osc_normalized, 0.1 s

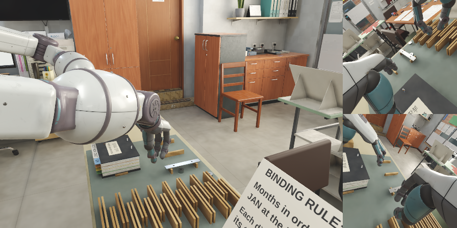R 712 145 936, -3 6 -100, 48 87 3, 14, tips 21 41 153, 33 75 154, 9 75 154. L 581 339 906, -3 -1 -100, -100 -6 3, 119, tips 22 26 145, 30 -143 146, 6 -141 148. Base. Camera 751 -589 1351, 2 94 -34, 100 -2 -2

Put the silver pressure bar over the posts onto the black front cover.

[0.000, 0.000, 0.000, 0.000, 0.000, 0.000, 0.77, 0.000, 0.000, 0.000, 0.000, 0.000, 0.000, 0.000, 0.000, 0.000, 0.073, -0.015, 0.004, 0.000, 0.003, -0.114, -1.00, 0.001, -0.008, 0.006, 0.000, 0.022, 0.011, 0.000, 0.023, 0.008, 0.000, 0.000, 0.000]
